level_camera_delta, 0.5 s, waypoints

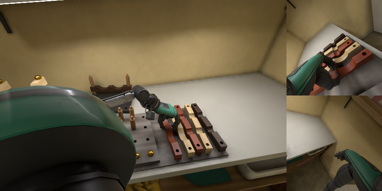R 408 186 79, 0 100 0, 82 0 57, 96, tips 15 -12 123, 21 106 124, 4 106 125, -13 107 122, -28 104 102. L 86 475 422, 4 100 0, -99 5 -13, 29, tips 15 -25 125, 24 -69 126, 6 -69 125, -10 -40 66, -22 -39 59. Base. Head 56 33. Camera 519, -3 57 82, 100 6 0

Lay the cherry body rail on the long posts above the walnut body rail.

R500500500 L499502500500500501480t501489498i499508499m500505500r500500499l500500500 B500500500
